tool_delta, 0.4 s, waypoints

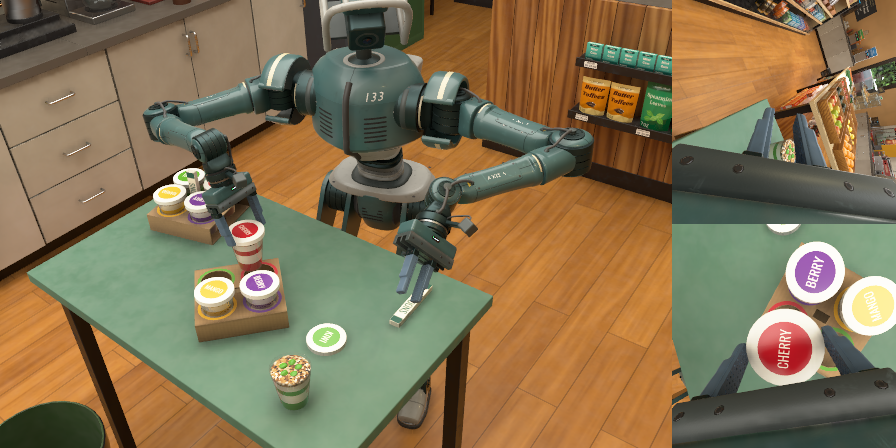R -257 878 1218, 27 94 -21, -61 0 -79, 86. L 84 809 910, -37 42 -83, -73 -69 -1, 24. Base. Camera 1048, -4 58 81, 100 6 0

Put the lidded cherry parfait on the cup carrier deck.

R512499538500500500496 L500500500 B500500500
